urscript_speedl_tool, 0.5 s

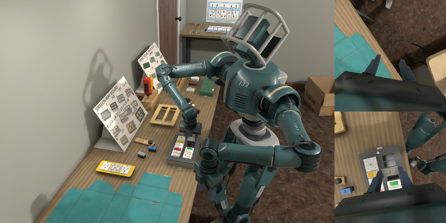R 116 950 1251, 9 94 34, 97 0 -26, 44. L 135 836 761, 0 100 1, 52 1 -85, 53. Base. Camera 1047, -1 53 85, 100 2 0

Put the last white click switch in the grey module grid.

speedl(in_tool([-0.019, 0.001, 0.040, 0.02, -0.01, -0.01]), a=5) # right
rq_move(186) # right
speedl(in_tool([0.000, 0.000, 0.000, 0.00, 0.00, 0.00]), a=5) # left
rq_move(134) # left
set_base([0.000, 0.000, 0.000])
